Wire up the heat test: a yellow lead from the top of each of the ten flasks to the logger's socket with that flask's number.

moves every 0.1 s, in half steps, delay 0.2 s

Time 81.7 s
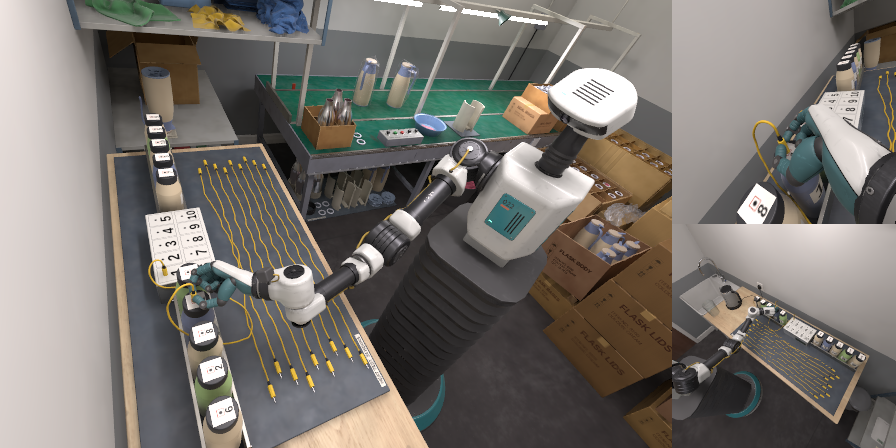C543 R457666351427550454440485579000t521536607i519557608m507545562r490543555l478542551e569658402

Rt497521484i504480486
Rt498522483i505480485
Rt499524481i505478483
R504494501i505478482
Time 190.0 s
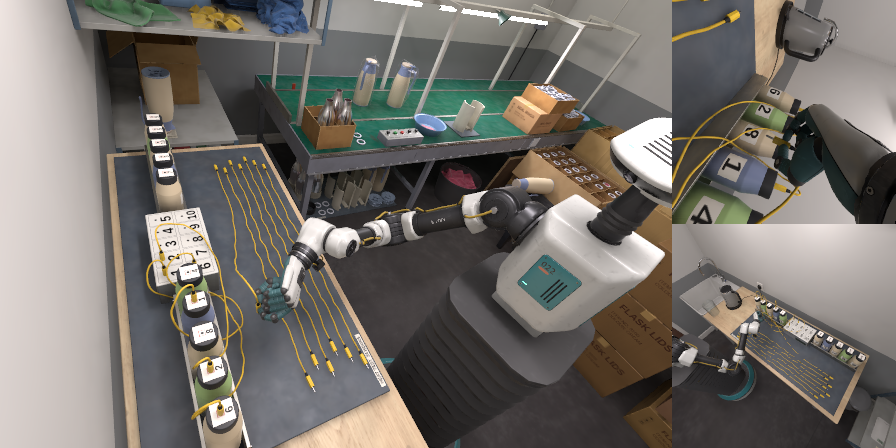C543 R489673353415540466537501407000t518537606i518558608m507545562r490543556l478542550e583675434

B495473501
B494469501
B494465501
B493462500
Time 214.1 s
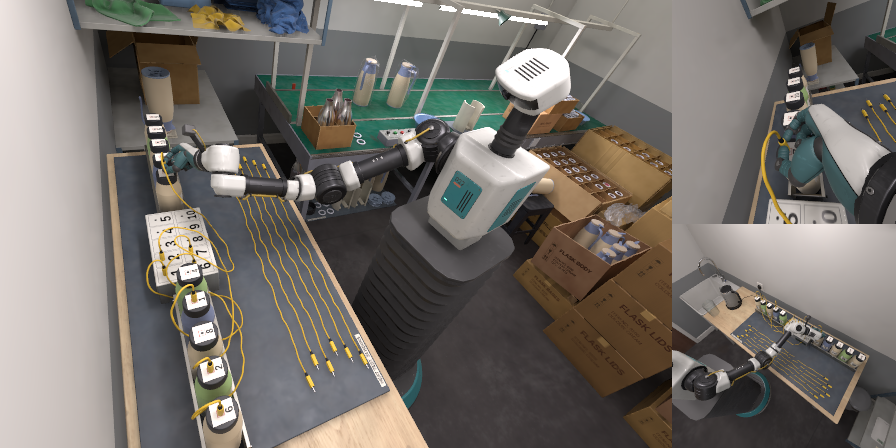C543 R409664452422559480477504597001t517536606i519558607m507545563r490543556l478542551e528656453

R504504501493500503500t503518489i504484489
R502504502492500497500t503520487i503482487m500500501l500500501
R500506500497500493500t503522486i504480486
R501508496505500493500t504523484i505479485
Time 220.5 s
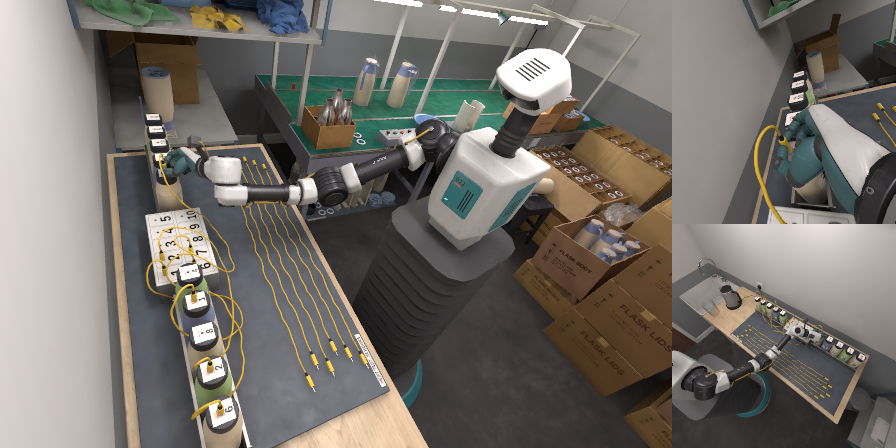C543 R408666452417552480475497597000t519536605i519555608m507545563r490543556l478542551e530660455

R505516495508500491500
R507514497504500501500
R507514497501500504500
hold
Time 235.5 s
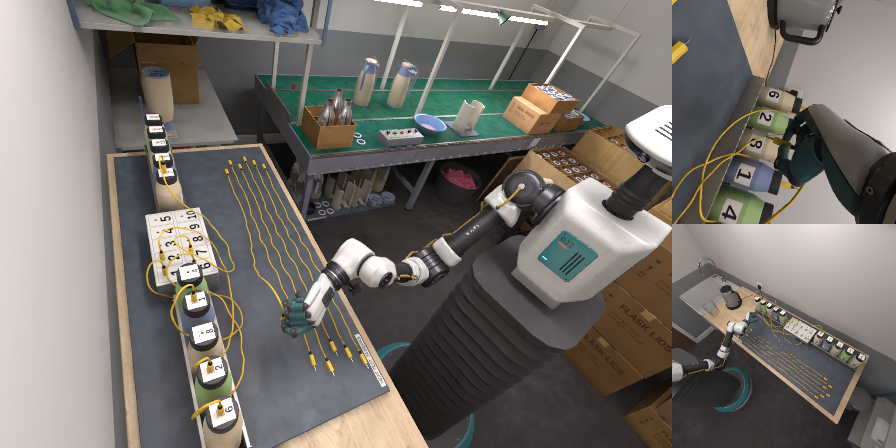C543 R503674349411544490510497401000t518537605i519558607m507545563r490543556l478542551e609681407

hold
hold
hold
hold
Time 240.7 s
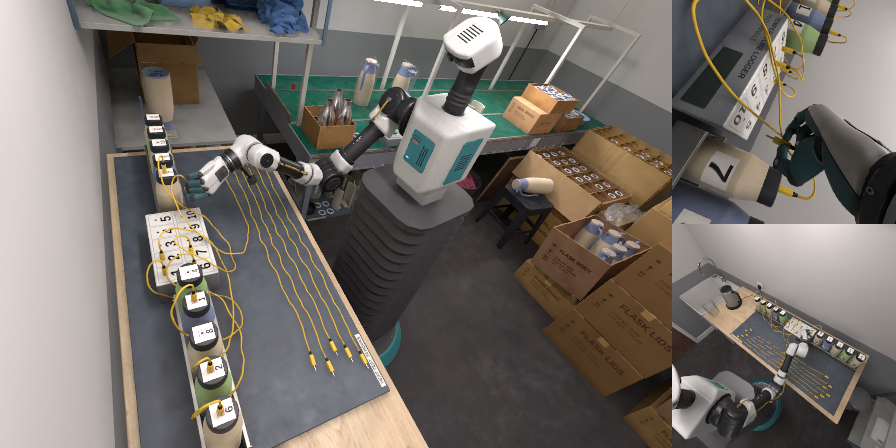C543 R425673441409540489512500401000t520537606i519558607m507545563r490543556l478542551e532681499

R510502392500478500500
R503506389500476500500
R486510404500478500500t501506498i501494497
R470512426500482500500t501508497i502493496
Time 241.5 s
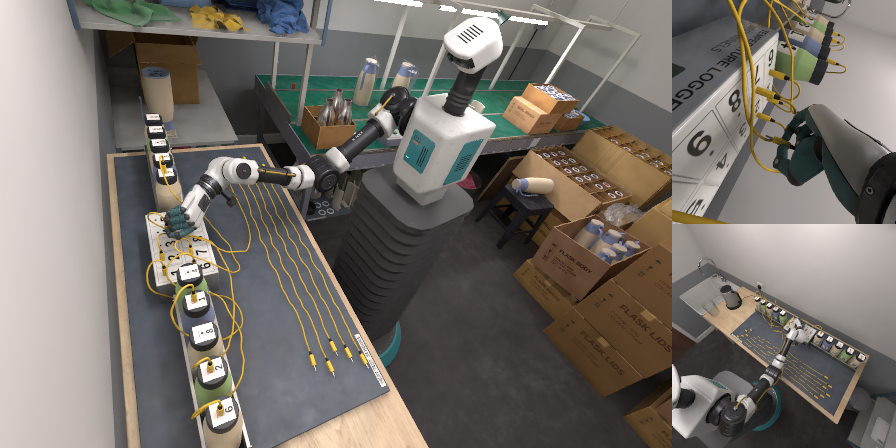C543 R422677406415540466538500407000t520537606i519558607m507545563r490543556l478542551e523665479

Rt500505498i501495498
hold
hold
hold
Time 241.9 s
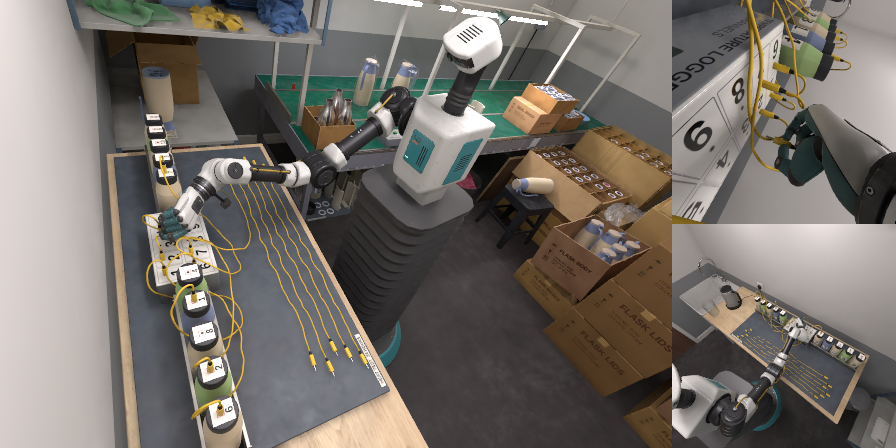C543 R419678405415540465538500408000t518538605i518558607m507545563r490543556l478542551e521662478

hold
R502496500
hold
hold
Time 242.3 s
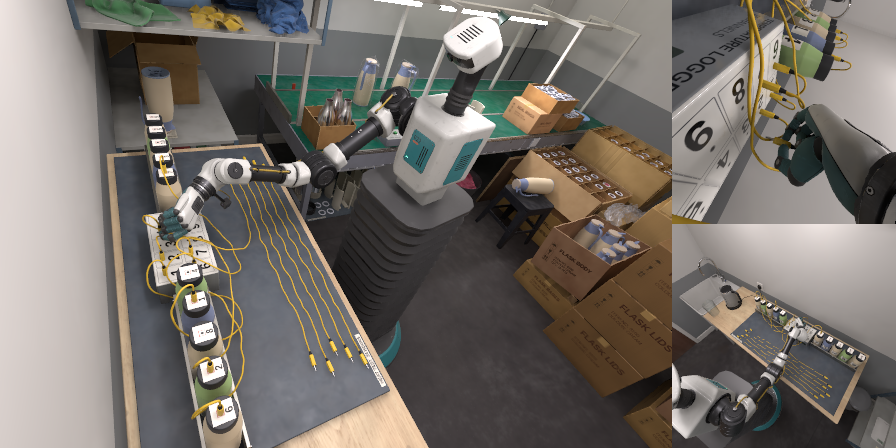C543 R419678405415540465538500408000t518537606i519558607m507545563r490543556l478542551e521662478

R502498498
R494512499498500502500
R488526498495500503500
R492530499
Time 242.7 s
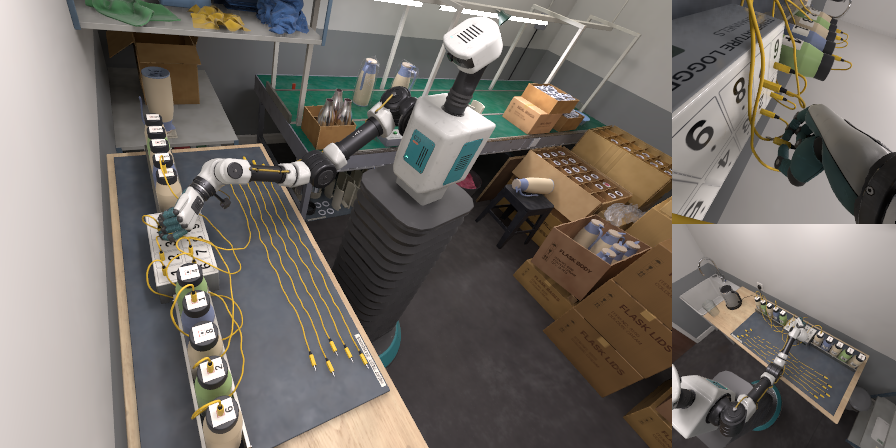C543 R419679405415540465538500407000t518537606i519558607m507545563r490543556l478542551e521662478

R498524500498500502500
R502516500500500502500
R504512501
R504510499
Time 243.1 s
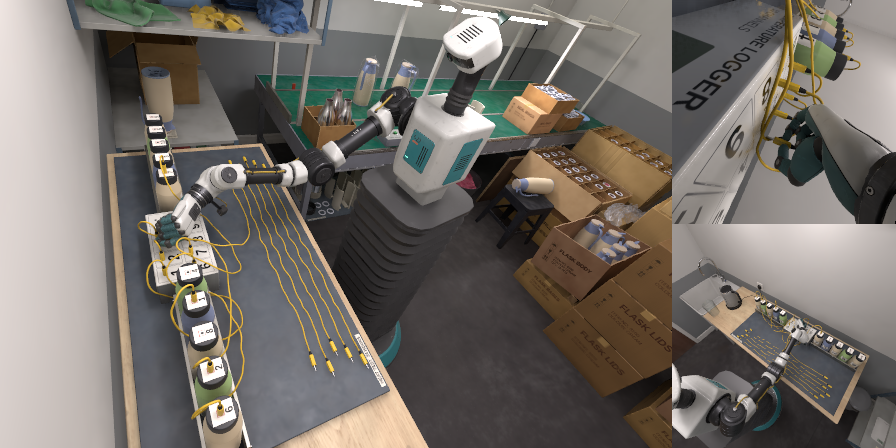C543 R417685405415538464538499407000t518537606i519558607m507545563r490543556l478542551e519660479

R504510499
hold
Rt501506497i501494497
Rt502507496i501493496
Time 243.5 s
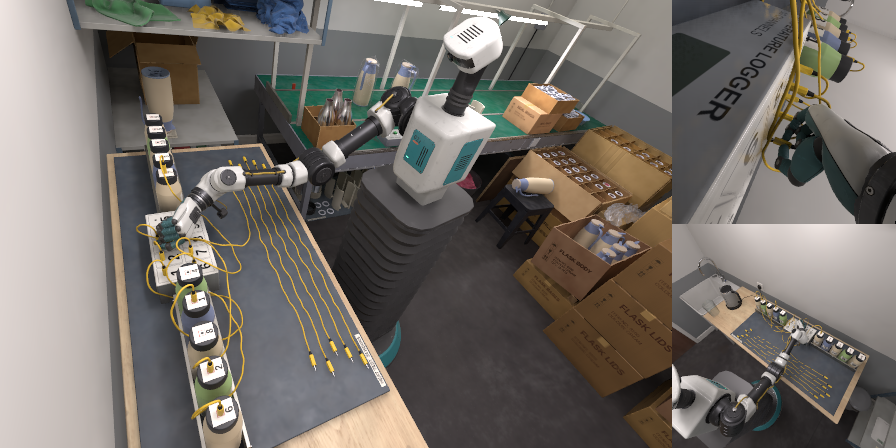C543 R417687405414537464538499407000t517537606i519558607m507545563r490543556l478542551e519660479

Rt502509496i501491496
Rt502510495i502490495
R504500501498500500500t503516490i503485491m500500501r500500501l500500501
R504500503494500499500t504522485i505480485
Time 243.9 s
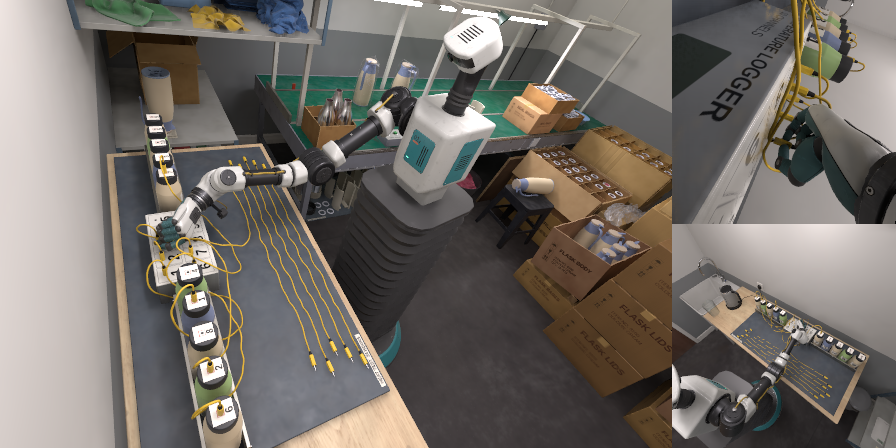C543 R417687405414538464538499407000t517538606i518558607m507545563r490543556l478542551e519660479

R504504503494500501500i504479485
R504506503494500501500t504523484r500500499
R504508501i505478485m500500499l501500499
R504510501
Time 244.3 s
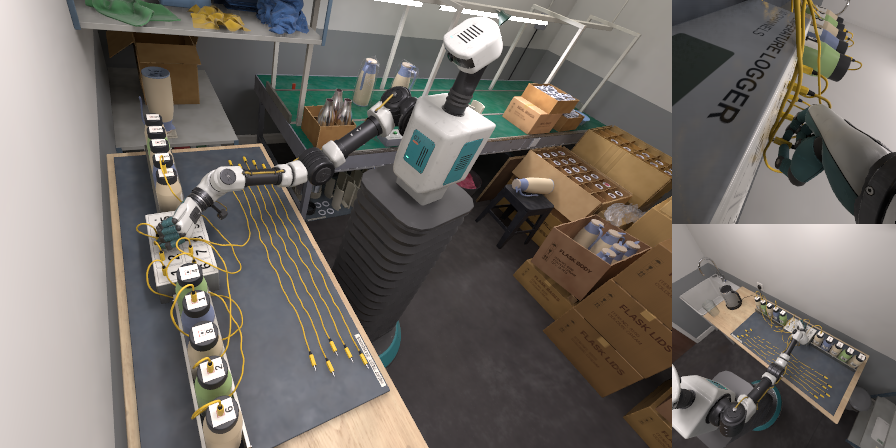C543 R417688405414536463538496408000t517538605i518558607m507545563r490543557l478542551e519660480

R504508499498500498500
R504512501497500495500
R504516501495500495500
R506518503494500497500
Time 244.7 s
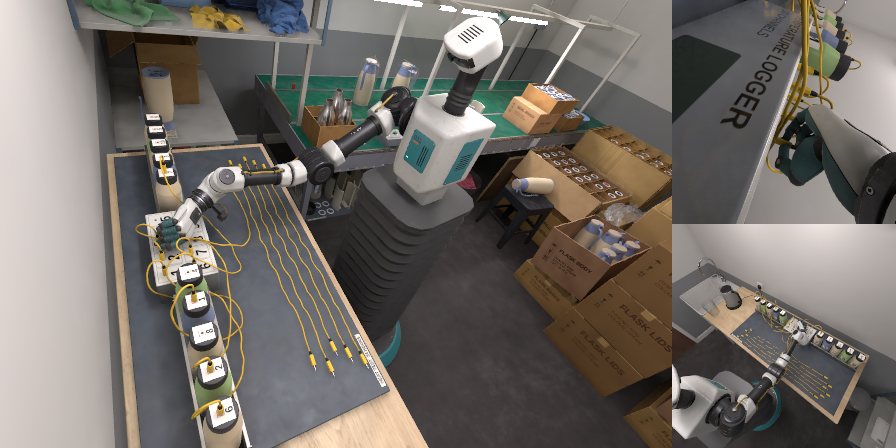C543 R417688405414536463538494408000t517538606i518558608m507545563r490543556l478542551e519660480

R508518501498498502500
R508518499502500511500
R509518497509500510500
R507518497516500501500
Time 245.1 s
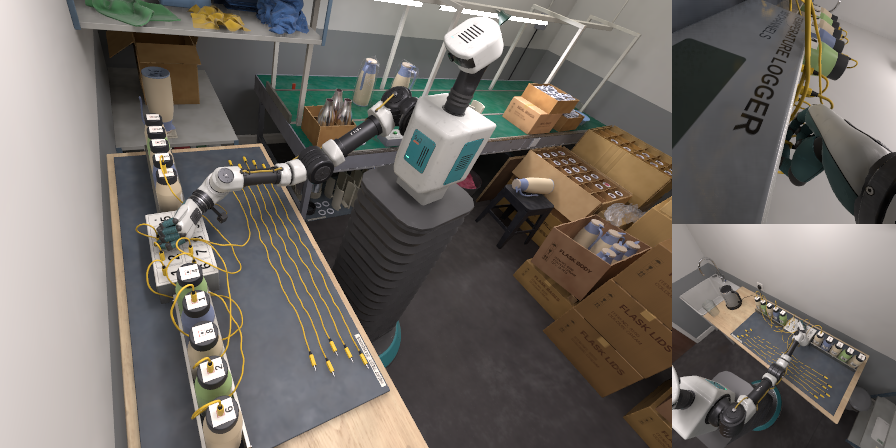C543 R417689405414534461538491408000t516539605i518558608m507545562r490543556l478542551e518660481

R505516497514498492500
R502516498505498485500
R502516502498500487500
R504516503496500497500
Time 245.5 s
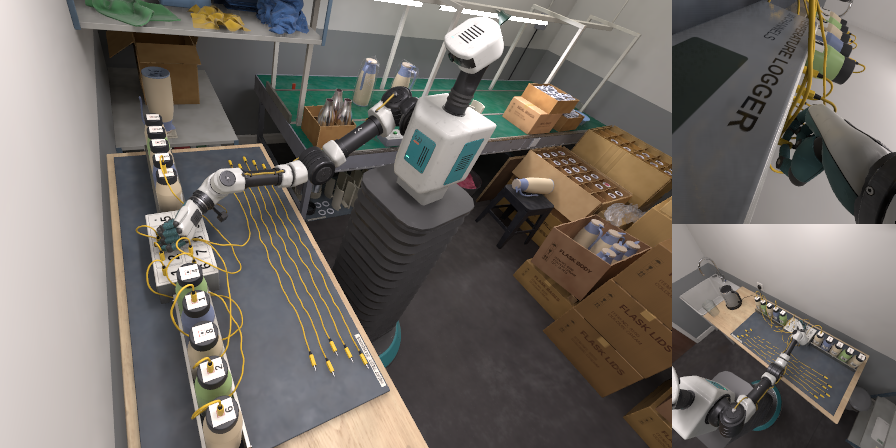C543 R417689405414535464538497408000t516539605i518558608m507545562r490543556l478542551e519660479

R506516501497500506500
R506516501
hold
hold
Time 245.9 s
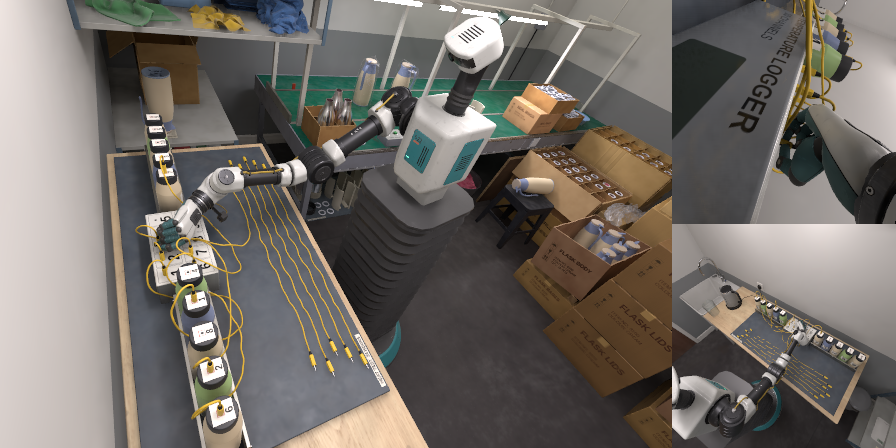C543 R417689405414535463538494408000t516539605i518558608m507545562r490543556l478542551e518660480

hold
R504510499504500501500
R504506499506500501500
R504508501503500496500
R502510500497500493500
R504514503491500494500
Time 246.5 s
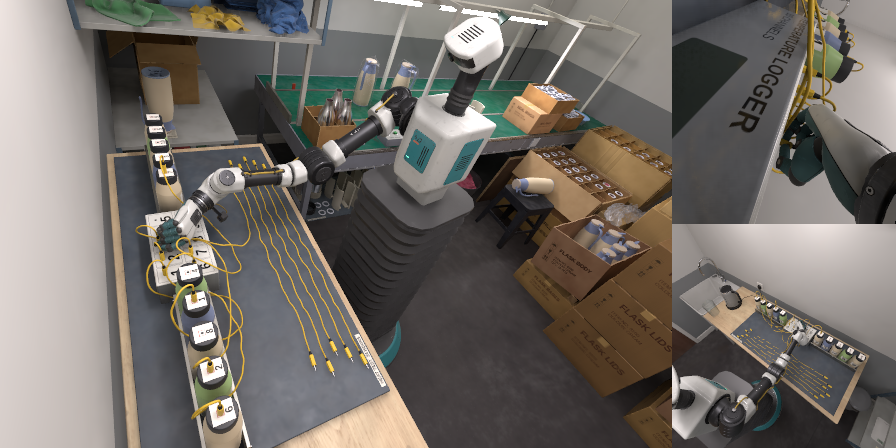C543 R417689405414535463538496408000t516539605i518558608m507545562r490543556l478542551e519660480

R506518503490500500500
R508518501498500510500
R510520500509500518500
R509520495519500509500
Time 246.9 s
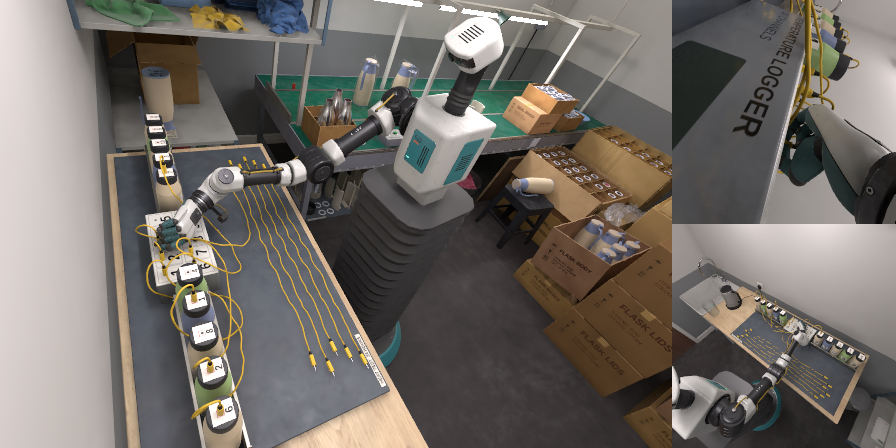C543 R417689405415535462538490408000t516539605i518558608m507545562r490543556l478542551e518660481

R505520495523500496500
R501518496515500482500
R500518500502500476500t507522485i506478484
R502520502494500489500
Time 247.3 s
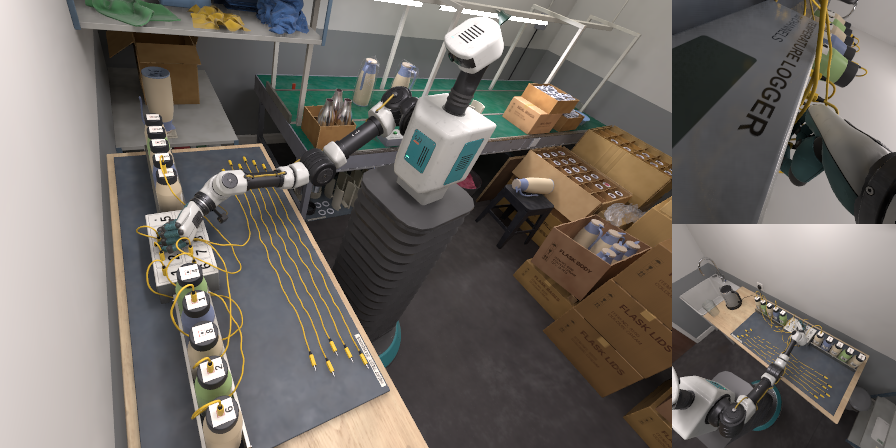C543 R417689405412531464538500407000t516539605i518558608m507545562r490543556l478542551e520661479

R506520503493500505500
R506520501497500508500
R506520501
hold
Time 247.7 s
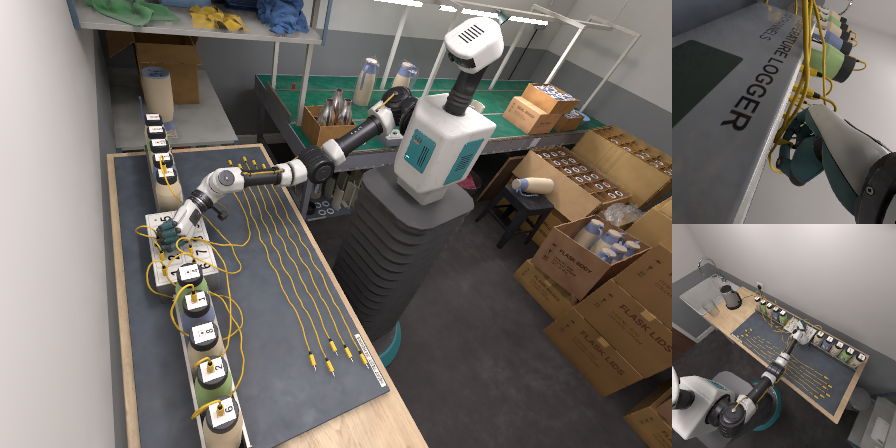C543 R417690405414537464537497407000t516539605i518558608m507545562r490543556l478542551e518659479

hold
R504510501
R504502501
R504496499500498500500
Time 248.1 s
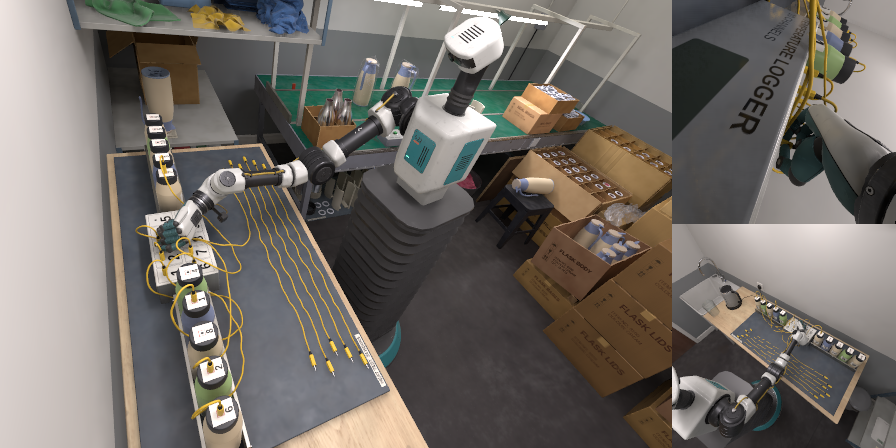C543 R417690405414535464537497407000t516539605i518558608m507545562r490543556l478542551e519660479

R504492499
R504492501
hold
hold
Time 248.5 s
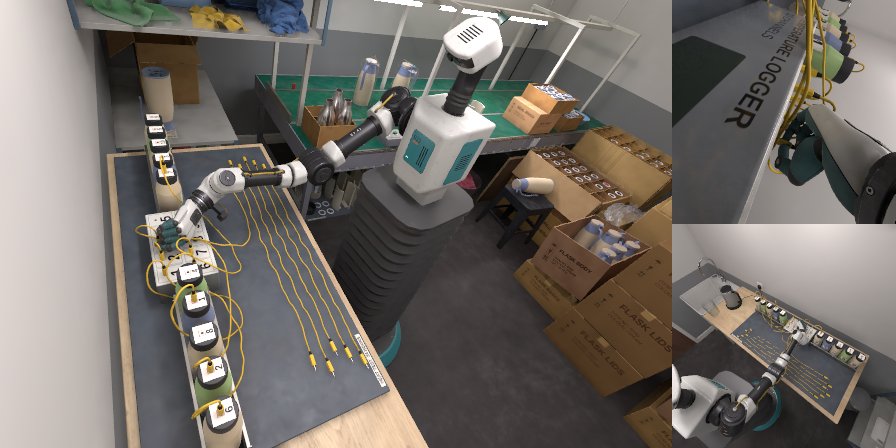C543 R417689405414536463538497408000t518538606i518558608m507545562r490543556l478542551e519661480

R504494499
Rt504518489i504483489
Rt501506497i501494497
Rt500499500i500501500
Rt500497500i500503500
Rt500495501i499505500
Rt500493500i499506500m500499505r500500503l500499503
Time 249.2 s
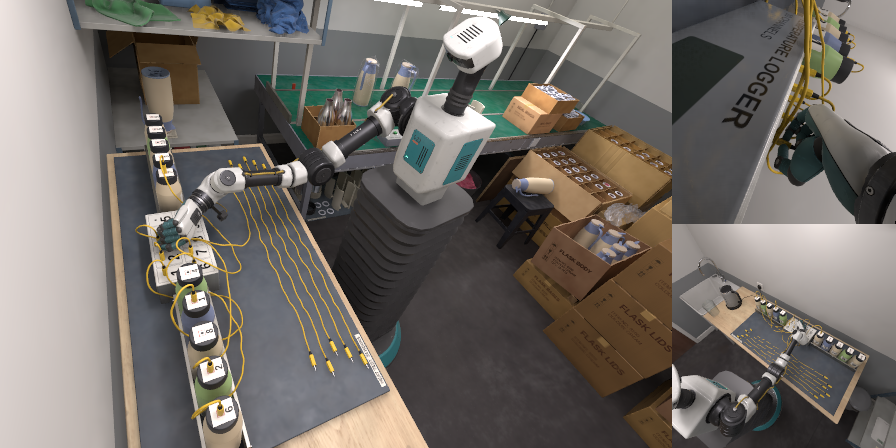C543 R417689405414536463538497408000t518537606i518558608m507545562r490543556l478542551e519661480

Rt499493500m500498507r500499503
Rt500497500i500502500m500498508r500498507l501498506
Rm500500506r500499504l500499503
R504498501m500501505
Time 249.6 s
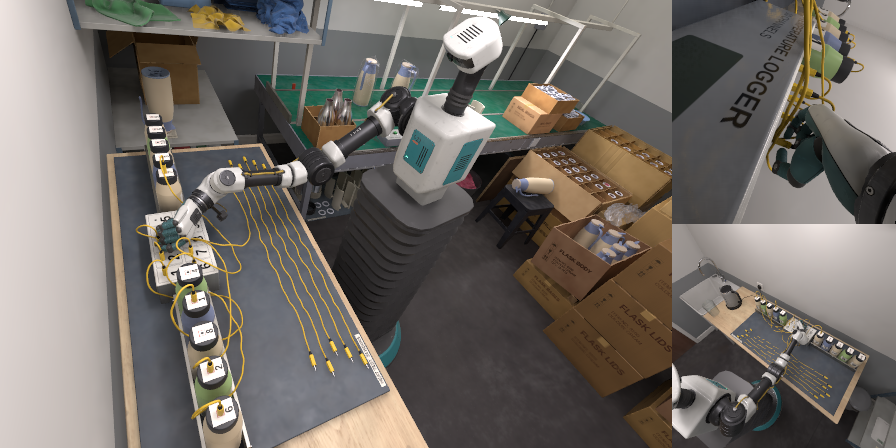C543 R417689405414536463538497408009t518530606i518564608m507544567r490542558l478541553e519661480

Rr500500502l500500502
R506498501
R510494502r500500502
R523488506r500500502l500500502
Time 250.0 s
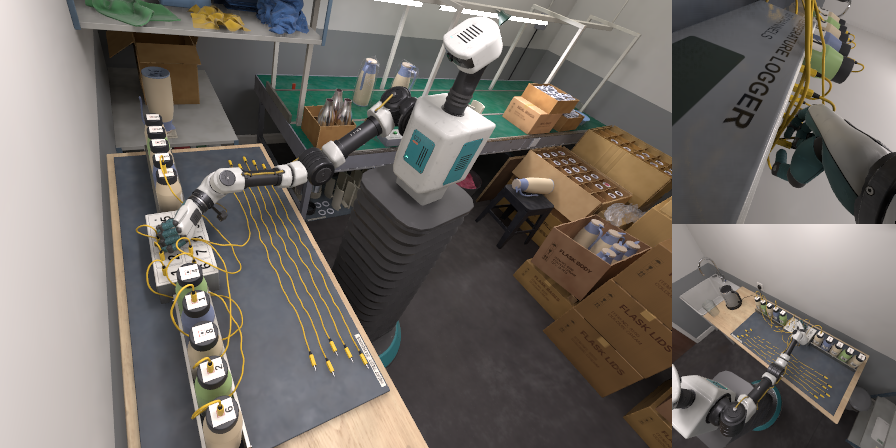C543 R417689405414536463538497408010t518530607i518565608m507544573r490541562l478540556e519661480

R538480515r500500502
R556468526
R563454535r500499501l501500501
R560448539
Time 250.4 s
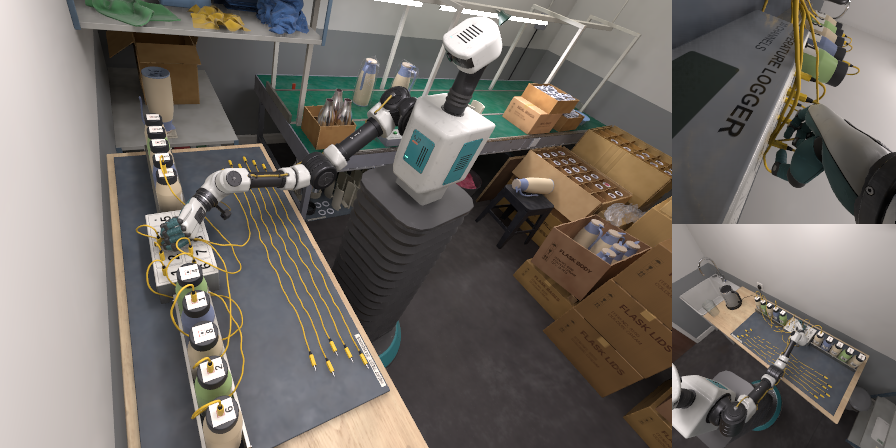C543 R421687406414536463538497408010t518530607i518565608m507544574r490541565l478539559e523667482

R553448535
R540456529
R525466520
R512482510
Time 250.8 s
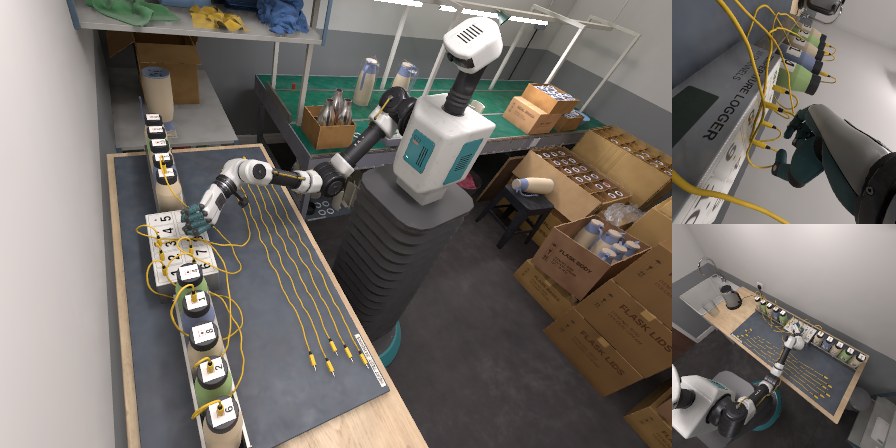C543 R432678414414536463538497408010t518530607i518564608m507544574r490540566l479539560e533678487

hold
hold
hold
hold
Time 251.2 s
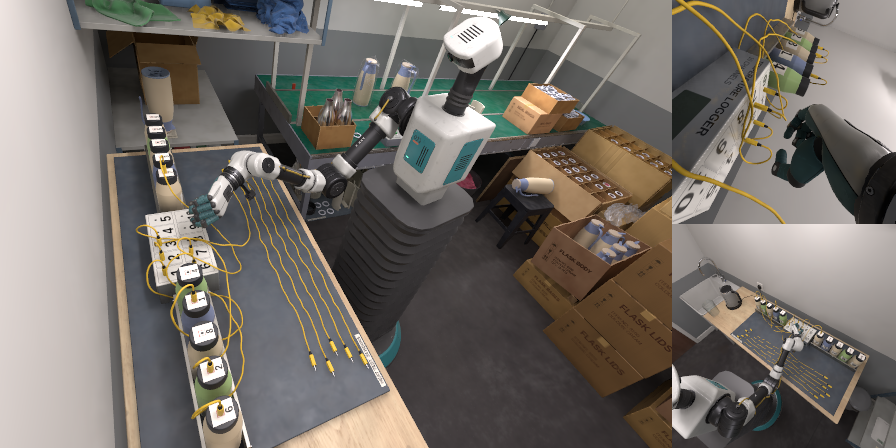C543 R436674417414536463538497408010t518530607i518565608m507544574r490540566l479539560e534679489

R496510485
R487528471
R470540460
R458542458
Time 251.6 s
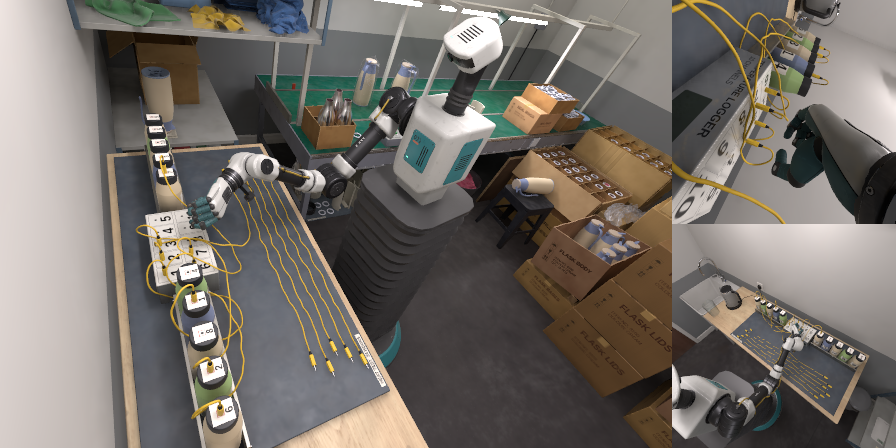C543 R435676415414536463538497408010t518530607i518565608m507544574r490540566l479539560e534679488

R457532468
R465518480
R479506490i500499500
hold
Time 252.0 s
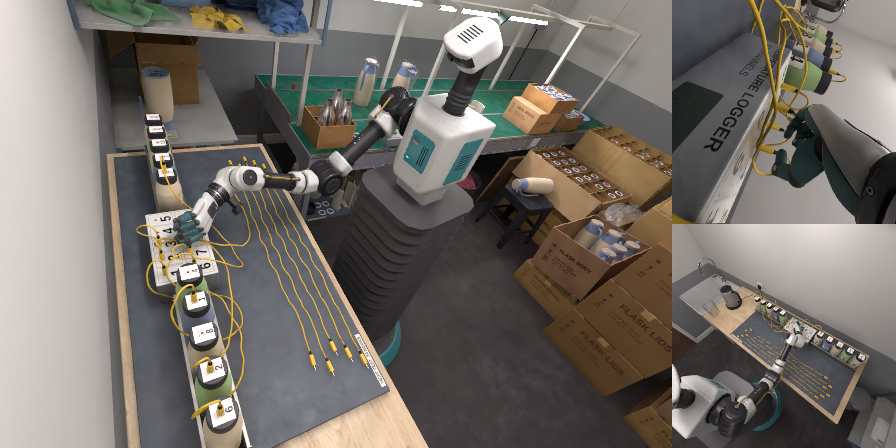C543 R426684408414536463539496408010t518530607i518565608m507544574r490540566l479539560e529673483

hold
R496502497
Ri500498499
hold
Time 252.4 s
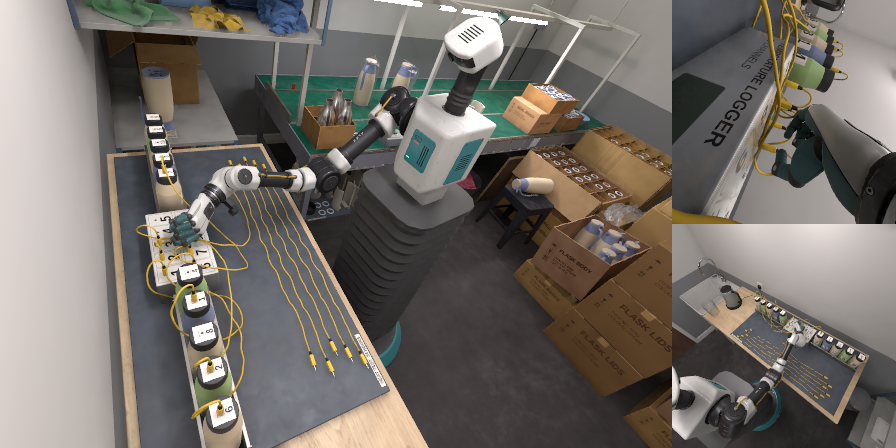C543 R425684408415536462539496408010t518530607i517565608m507544574r490540566l479539560e526670483

hold
R485508491
R470514485i500498500
R468516484
R476510488
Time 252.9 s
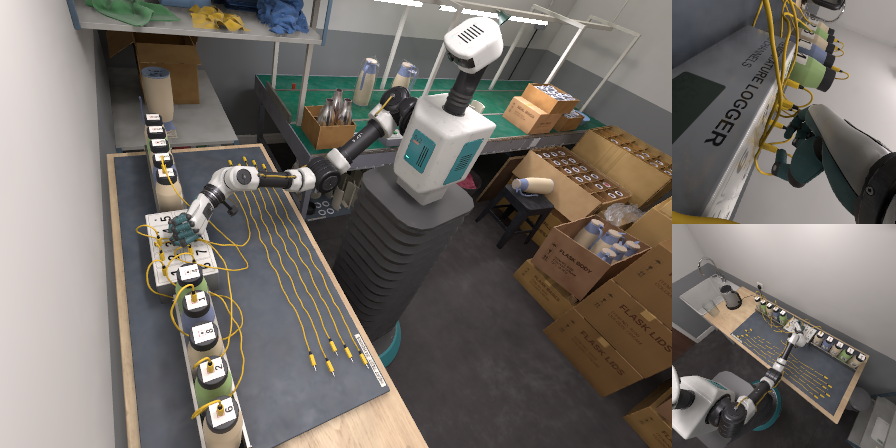C543 R424685407415536462539496408010t518530607i518564607m507544574r490540566l479539560e525669482

R483504493i500501500
R489498496
hold
R500496498
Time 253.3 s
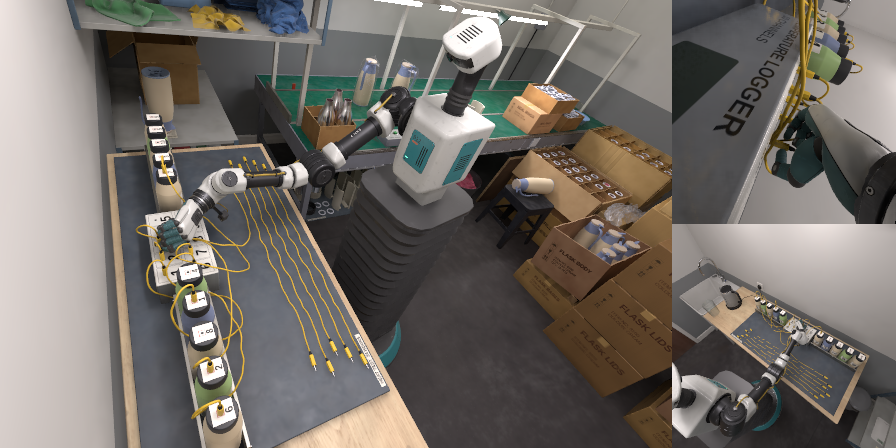C543 R417689404414536463538497408009t518530607i518563608m507544574r490540566l479539560e520661480

hold
hold
hold
Rt499505500i500496501
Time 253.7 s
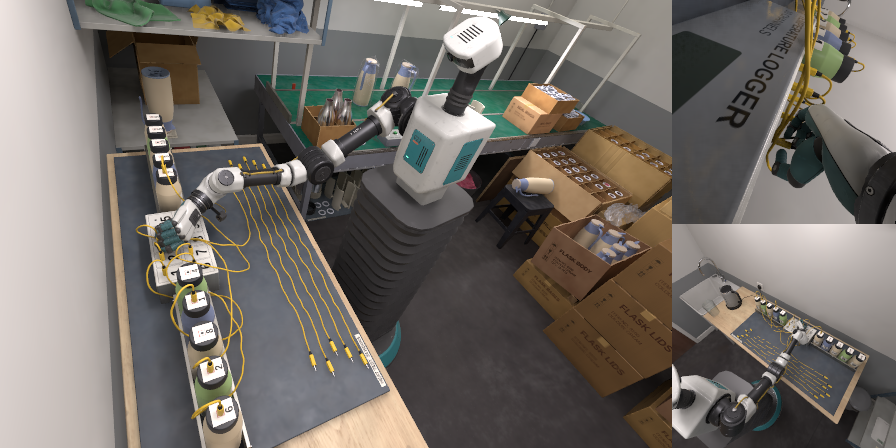C543 R416689404414536463538497408009t518530607i518564607m507544574r490540566l479539560e518659479

hold
Ri501495500
Rt500501500i501494500
Rt501497500i501494500
Ri500495500
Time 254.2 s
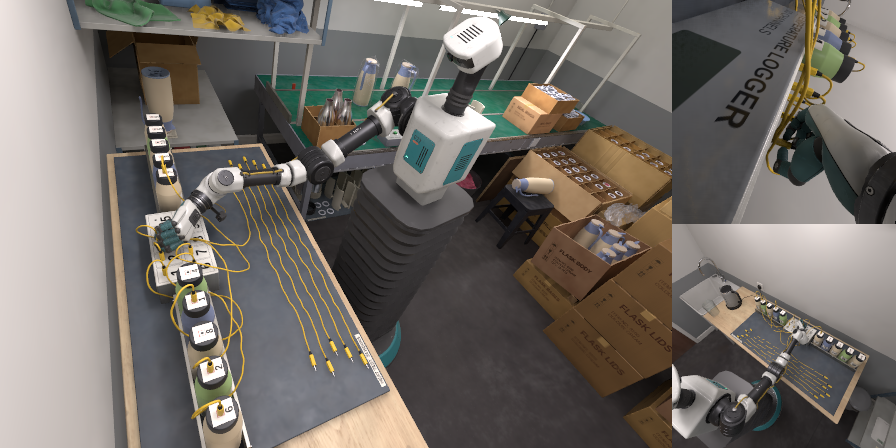C543 R416689404414536463538497408003t517534607i518560608m507544574r490540566l479539560e518659479

Rt501505498i501495497m499500499r500500499l500500499
Rt501512495i502491494m500500497r500500497l500500497
Rt501516492i503487491
Rt501515492m500500497r500500497
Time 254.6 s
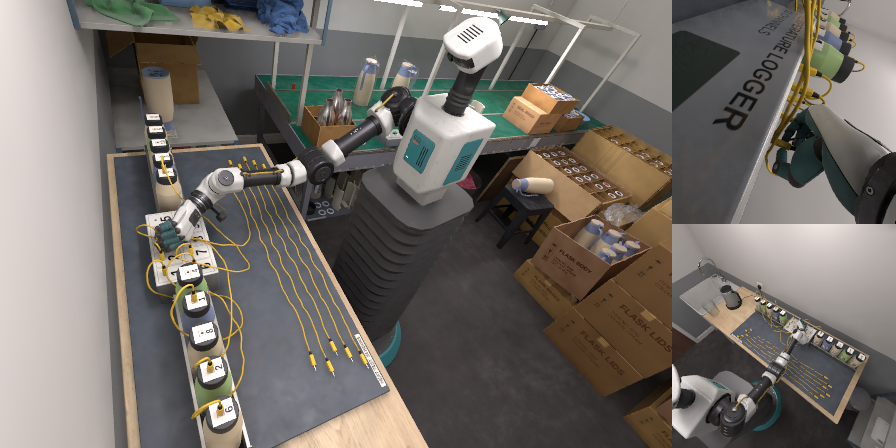C543 R416689404414536463538497408003t518532607i519555608m507544574r490540566l479539560e518659479

Rm500500497r500500497l501501498
Rm500500497l501501498
Rt501512494i502488493m500500497r500500497l501501498
Rt501507497i502492496m500500497r500500497l500500498
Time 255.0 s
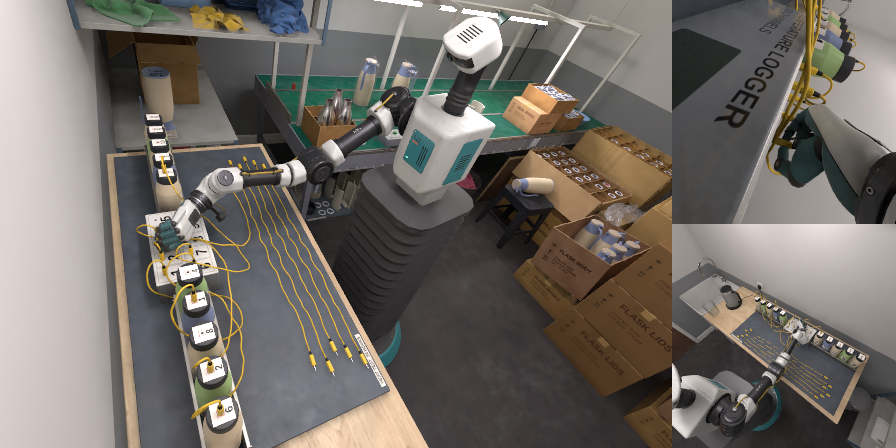C543 R416689404414536463538497408000t518536605i519555608m506544570r490540562l479540556e518659479

Rt501506498i501493497m500500497l500500498
Rt501509496i500491495m500500497r500501498l500500498
Rt502515492i502485491l500501498
Rt501512493i502488492m500501498r499501499
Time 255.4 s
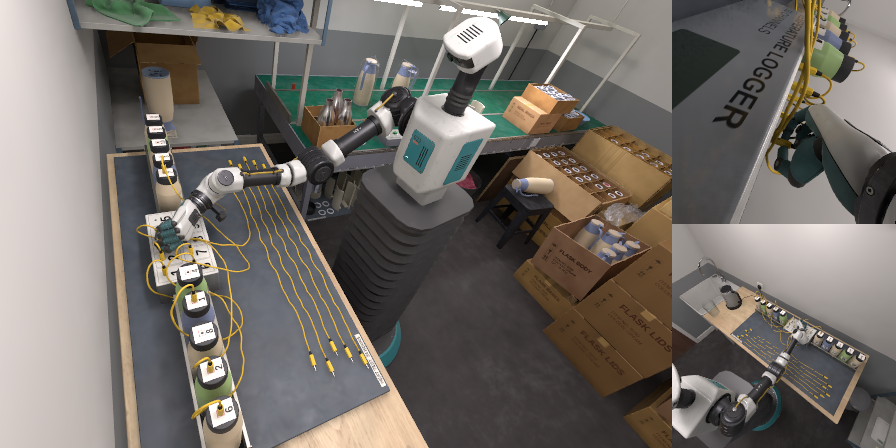C543 R416689404414536463538497408000t518535606i520555608m507544566r491540559l479540554e518659479

R504496501t501512494i502488493r499501499
Rl500501499
R504494501r500501499
R504494501t501514493i500486491r500501499
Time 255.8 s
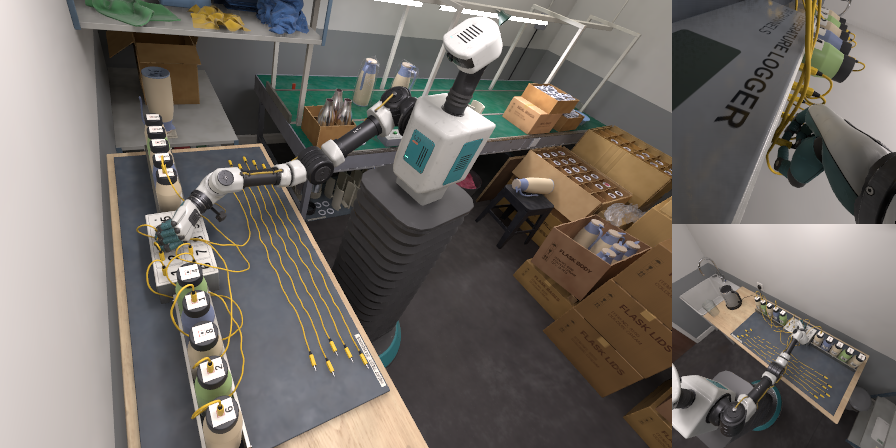C543 R416689404414536463538497408000t518536606i520555608m507545563r490541557l479541552e518659479

R504490501t502517491i501484489
R504486501t502519489i501482487r500501499
R504480501t503521487i504480485
R504474499t503522485i505478483
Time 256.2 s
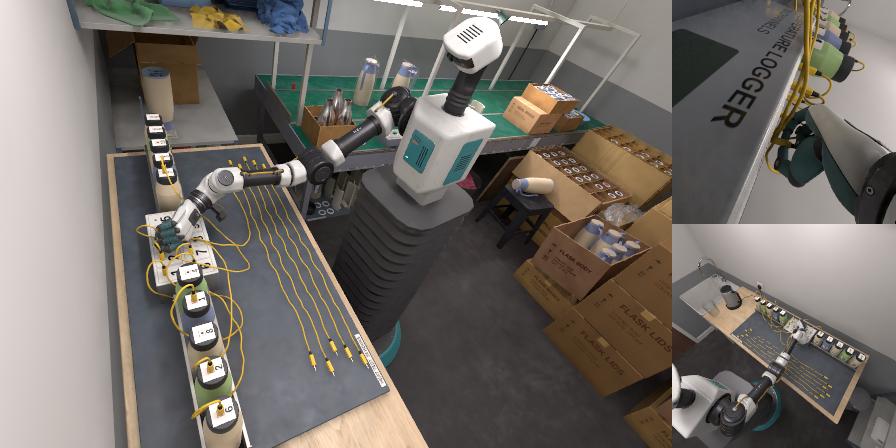C543 R416688404414536463538497408000t518536606i520555608m507545563r490542556l478542551e518659479

R506468499t503523484i505477482
R508478501t503521486i505479484m500500499
R504482501t502515491i503485490r500501499
R502482498t502517490i504483488
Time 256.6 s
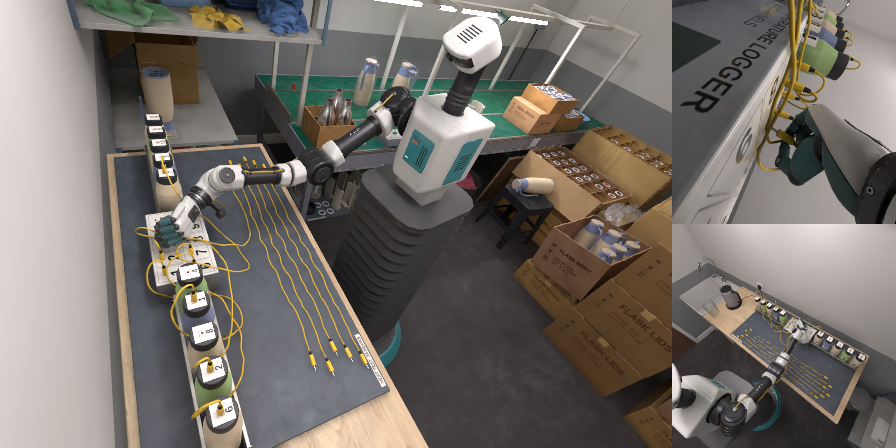C543 R416685404414535463538497408000t518540604i519551606m507545563r490543556l478542551e519660479

R502484498t503520487i505480485r500501500
Rt503522485i505479483
hold
Rt503523484i505479482
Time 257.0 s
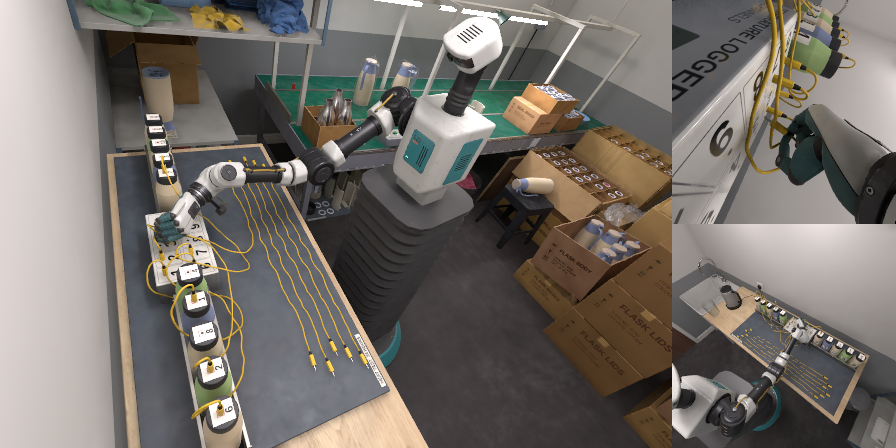C543 R416682404414536463538497408000t518541605i519550607m507545562r490543555l478542551e519660479

Rt504523483
Ri506478481
hold
hold
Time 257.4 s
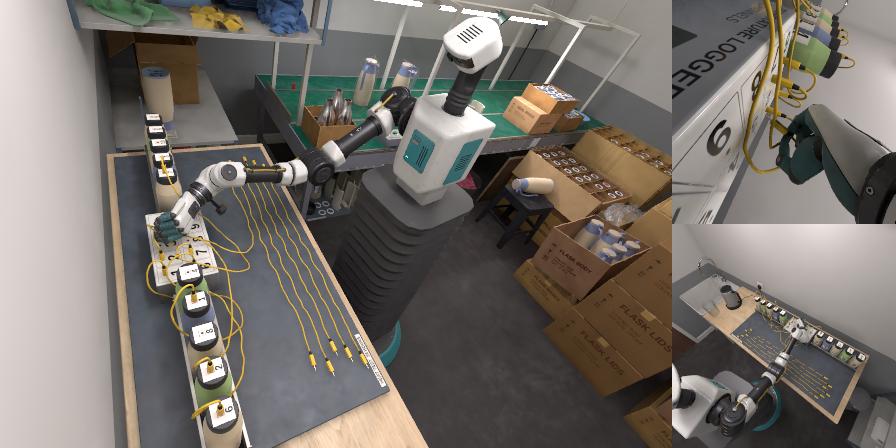C543 R416682404414536463538497408000t518541606i519550608m507545562r490543556l478542551e519660479

hold
hold
hold
hold
hold
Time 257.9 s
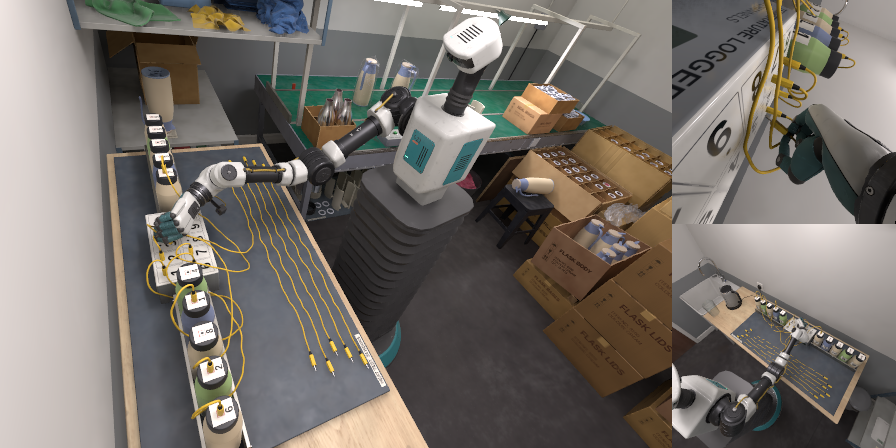C543 R416682404414536463538497408000t518541606i519550608m507545562r490543556l478542551e519660479

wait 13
R506478501
R508462501
R510454502
R513456504
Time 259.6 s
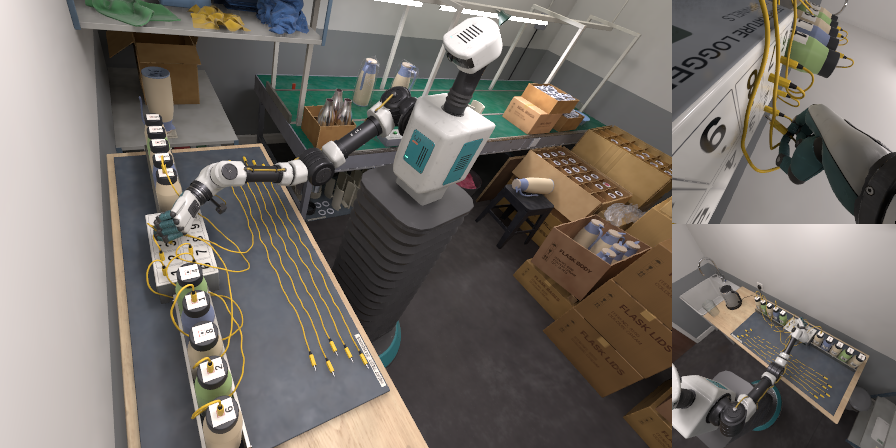C543 R417679404414536463538497408000t518541606i519550608m507545562r490543556l478542551e519660479

R521454508
R529454509
R542454513
R555458520
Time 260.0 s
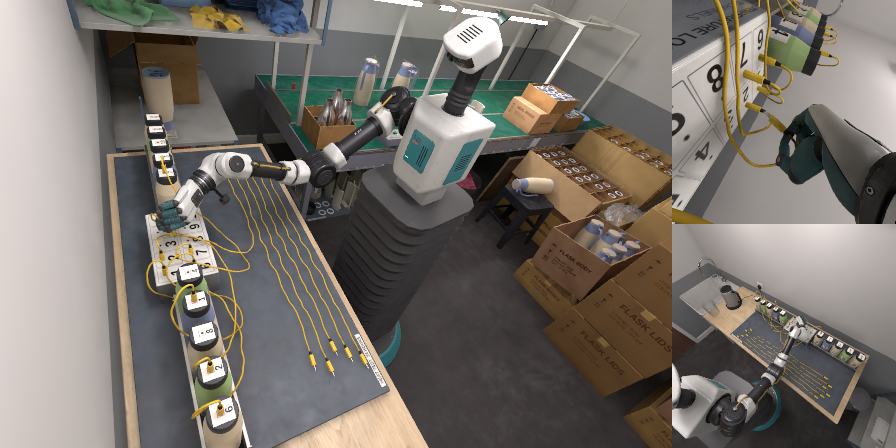C543 R419671405414536463538497408000t518541606i519550608m507545562r490543556l478542551e521662479

R565464523
R567472524
R569480524
R569486524
